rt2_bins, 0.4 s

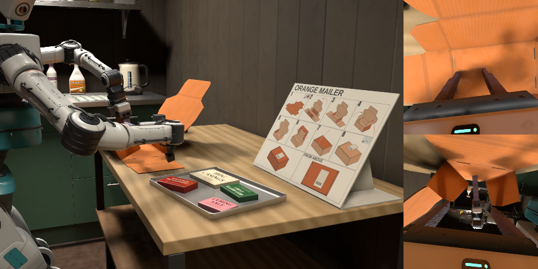R 463 -149 939, 11 99 -5, -99 11 0, 126. L 476 38 837, 22 -2 -97, -8 -100 0, 69. Base. Camera -113 -1413 1169, 53 83 -19, 84 -54 0

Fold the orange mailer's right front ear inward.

0 125 130 117 128 127 128 29 128 128 128 128 128 128 118 128 128 128
